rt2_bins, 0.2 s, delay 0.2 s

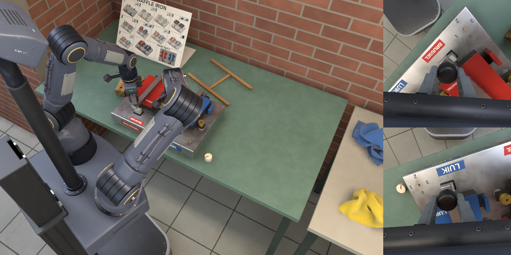R 441 -29 997, 0 0 -100, -8 100 0, 34. L 378 173 997, 0 0 -100, 55 84 0, 34. Base. Camera -118 -755 2096, 41 46 -79, 74 -68 -1

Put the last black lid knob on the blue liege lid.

0 128 128 128 128 128 37 200 128 128 128 129 129 39 253 128 128 128
